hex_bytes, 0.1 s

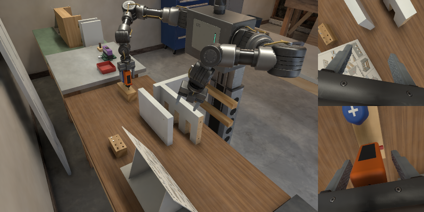R -225 768 1393, 0 100 0, 86 0 51, 77. L 116 592 820, -20 93 32, 94 27 -22, 72. Base. Camera 937, -1 59 81, 100 1 0

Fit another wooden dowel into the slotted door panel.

80380175F8008008004D37CE78C8747EE7A786958E800800800
